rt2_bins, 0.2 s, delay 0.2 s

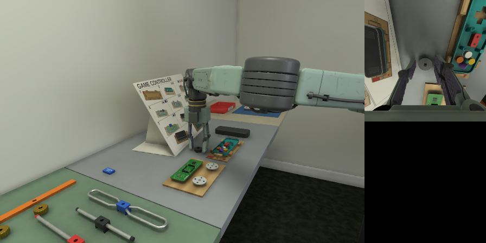R 709 -183 28, 0 0 -100, -96 29 0, 44. Base. Camera 657 561 342, 14 -95 -28, -99 -13 -4

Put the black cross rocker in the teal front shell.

0 128 128 128 128 128 128 203 128 128 128
